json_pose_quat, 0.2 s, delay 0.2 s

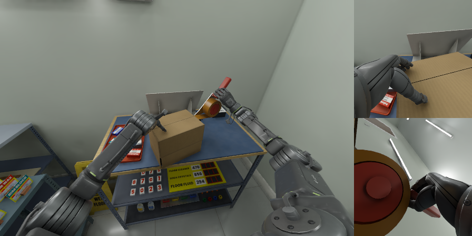R 617 -560 1167, 99 -13 7, 4 68 73, 17, tips 11 23 105, 17 51 104, 3 53 106, -10 55 102, -23 55 91. L 608 -195 1078, 16 -57 -80, -99 -13 -11, 81, tips 13 7 103, 18 -88 105, 3 -90 105, -11 -90 102, -23 -88 86. Base. Head -27 33. Camera 131 -45 1443, 74 -38 -55, -46 -89 0
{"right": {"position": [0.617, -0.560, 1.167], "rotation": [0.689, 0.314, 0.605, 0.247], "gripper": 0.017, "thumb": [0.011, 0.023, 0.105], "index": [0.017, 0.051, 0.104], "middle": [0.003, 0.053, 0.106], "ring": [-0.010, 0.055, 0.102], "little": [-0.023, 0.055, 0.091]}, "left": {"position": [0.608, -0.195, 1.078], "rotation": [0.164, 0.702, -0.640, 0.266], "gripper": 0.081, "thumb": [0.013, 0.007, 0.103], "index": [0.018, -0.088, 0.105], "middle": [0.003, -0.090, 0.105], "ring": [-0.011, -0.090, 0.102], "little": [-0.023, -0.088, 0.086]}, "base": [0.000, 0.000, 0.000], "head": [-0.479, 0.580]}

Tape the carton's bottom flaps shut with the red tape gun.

{"right": {"position": [0.618, -0.519, 1.223], "rotation": [0.738, 0.166, 0.643, 0.120], "gripper": 0.001, "thumb": [0.024, 0.061, 0.085], "index": [0.017, 0.039, 0.100], "middle": [0.003, 0.048, 0.104], "ring": [-0.010, 0.051, 0.101], "little": [-0.027, 0.048, 0.090]}, "left": {"position": [0.607, -0.196, 1.070], "rotation": [0.168, 0.702, -0.640, 0.263], "thumb": [0.009, 0.005, 0.103], "index": [0.017, -0.089, 0.104], "ring": [-0.013, -0.083, 0.103]}}
